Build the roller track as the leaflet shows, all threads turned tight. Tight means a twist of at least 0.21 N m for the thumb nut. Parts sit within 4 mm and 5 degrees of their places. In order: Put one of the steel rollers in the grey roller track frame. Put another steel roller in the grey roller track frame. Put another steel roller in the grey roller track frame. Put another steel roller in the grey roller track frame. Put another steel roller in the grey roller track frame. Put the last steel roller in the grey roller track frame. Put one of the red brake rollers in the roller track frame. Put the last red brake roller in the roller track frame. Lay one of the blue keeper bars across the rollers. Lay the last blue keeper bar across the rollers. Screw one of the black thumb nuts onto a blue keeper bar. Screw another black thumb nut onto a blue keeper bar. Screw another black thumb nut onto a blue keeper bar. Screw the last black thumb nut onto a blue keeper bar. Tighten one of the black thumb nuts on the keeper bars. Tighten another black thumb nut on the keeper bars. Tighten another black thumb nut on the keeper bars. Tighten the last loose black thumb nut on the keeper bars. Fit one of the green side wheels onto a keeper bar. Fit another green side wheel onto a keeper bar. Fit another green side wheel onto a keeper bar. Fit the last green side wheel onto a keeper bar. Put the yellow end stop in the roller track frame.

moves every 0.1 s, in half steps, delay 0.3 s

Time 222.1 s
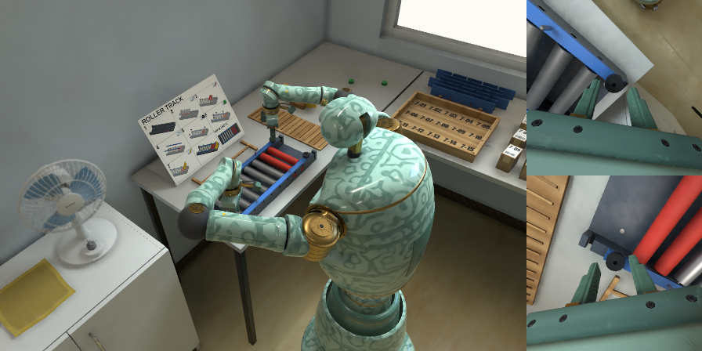C543 R498775608500600500503500400043e569731600 L463776495500600501482501402041e448702427

R588518573500518500500 L470480381500458500500
R588518573500518500500 L470480378498458499500
R589518574500518500500 L470480378497458500500
R588518573501518498500 L470480381497460500500
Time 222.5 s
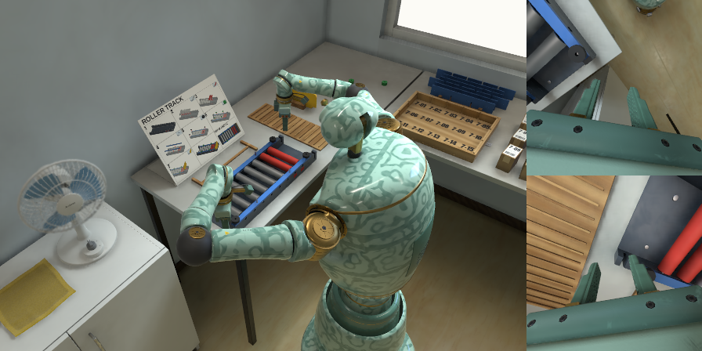C543 R513773621500600500492499400043e581728604 L458767475500600501507501400041e451699406

R588518573501520498500 L469480380498458499500
R588518573500518500500 L469480380498458499500
R589518571500518500500 L470482381497460500500
R588518573501518498500 L473482391497462500500
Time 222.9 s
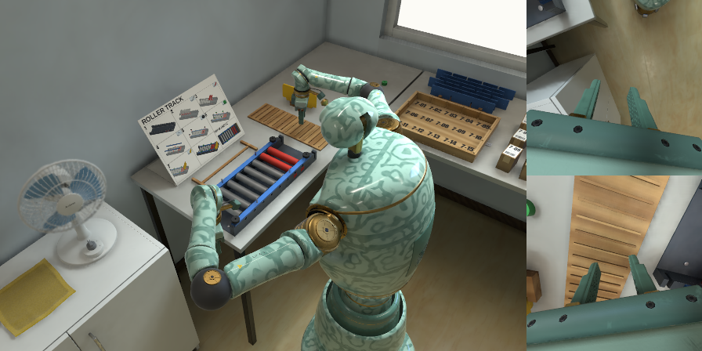C543 R530777635500600499480499402043e595728604 L452763453499600501533501406041e462705380

R585518570501518498500 L477486412497468500500
R578514566501516498500 L483490434496478499500
R561512552501512498500 L491494463497488498500
R545510537500510500500
